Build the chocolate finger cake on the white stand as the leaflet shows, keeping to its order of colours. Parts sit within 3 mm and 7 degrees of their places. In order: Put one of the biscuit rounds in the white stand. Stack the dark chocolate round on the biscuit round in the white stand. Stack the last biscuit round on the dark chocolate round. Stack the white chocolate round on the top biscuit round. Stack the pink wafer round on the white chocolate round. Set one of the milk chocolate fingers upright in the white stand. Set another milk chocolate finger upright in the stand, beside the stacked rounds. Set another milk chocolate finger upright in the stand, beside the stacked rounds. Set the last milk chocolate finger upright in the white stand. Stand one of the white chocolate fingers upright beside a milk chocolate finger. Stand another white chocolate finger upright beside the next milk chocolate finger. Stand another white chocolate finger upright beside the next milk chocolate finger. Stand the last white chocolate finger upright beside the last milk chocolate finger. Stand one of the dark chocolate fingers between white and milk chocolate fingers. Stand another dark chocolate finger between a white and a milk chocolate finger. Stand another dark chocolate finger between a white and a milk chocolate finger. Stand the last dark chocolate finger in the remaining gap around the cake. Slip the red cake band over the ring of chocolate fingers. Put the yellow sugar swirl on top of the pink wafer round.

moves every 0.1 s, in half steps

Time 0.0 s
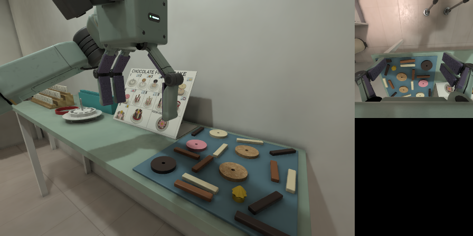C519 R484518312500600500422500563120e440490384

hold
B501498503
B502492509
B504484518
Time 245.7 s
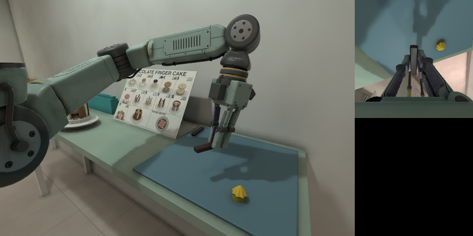C519 R523546348483598491546500411018e451500387

R407500581e386482509
R403500583500502502500e382480501
R405500581
R405502583504500496500
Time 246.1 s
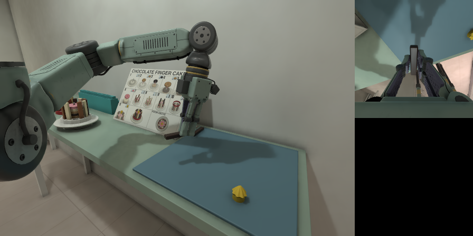C519 R504546365483598491546500411018e427499388

R403500583510500484500e358498473
R403498579518500470500e334502453
R397498579526502454500
R398502577528502446500
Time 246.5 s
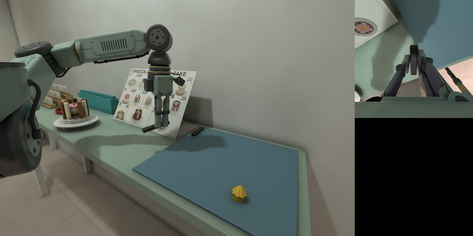C519 R484546382503600502545500411018e393502380

R397504579532500440500
R396502577532500440500
R395502579534500438500
R399504579532500438500
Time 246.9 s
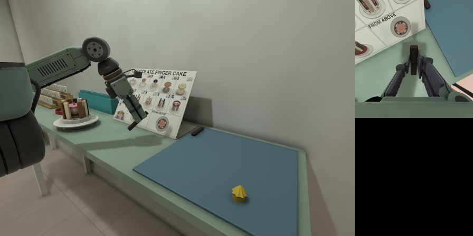C519 R465546396541589520544500410018e359534355

R401508579532500440500
R399510579532500440500
R401516579532500440500
R406524577530500442500
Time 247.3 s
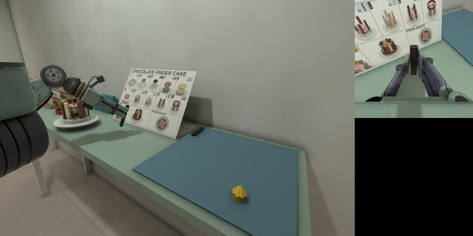C519 R442548415577551538544500410018e358572330

R420536567526500450500
R442542548520500464500
R470532526512498480500
R488518510
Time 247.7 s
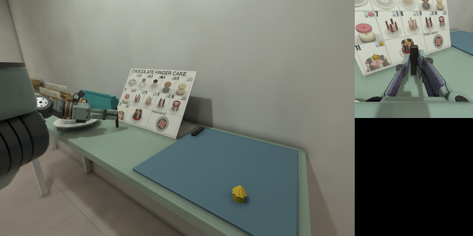C519 R429555425588521543544500410018e371591323

R498508502500500500500
R500502500
hold
R502500500500500500500
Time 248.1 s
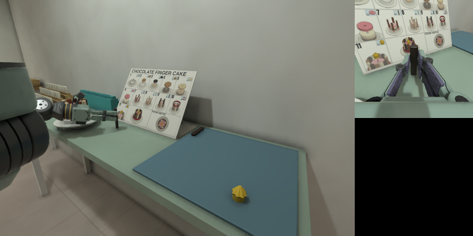C519 R428556426588521543544500410018e371591323

R502500500500500498516
hold
R500500500500500500500
hold
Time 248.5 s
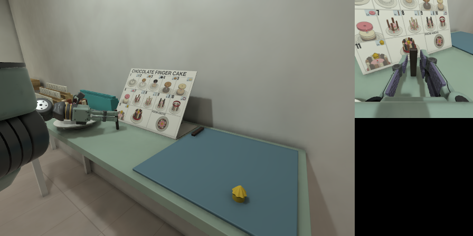C519 R429556426588520543544500410033e372591322

hold
R500498500498500504500
R500498500496500508500
R500496500490500520500
